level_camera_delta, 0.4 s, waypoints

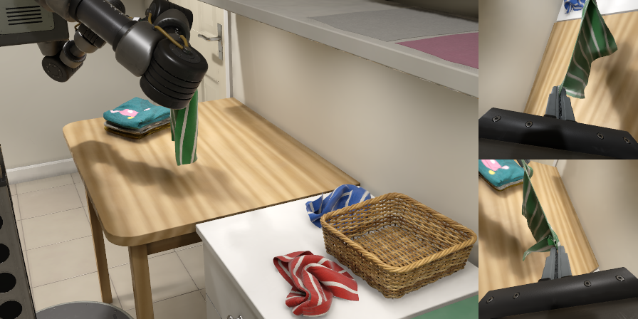R -136 394 1386, 30 70 65, 82 -54 20, 3. L -228 393 1586, 70 72 -2, -66 62 -43, 2. Camera 691, -1 40 91, 100 2 0

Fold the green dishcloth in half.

R462505480500490529503 L461504482497502523499
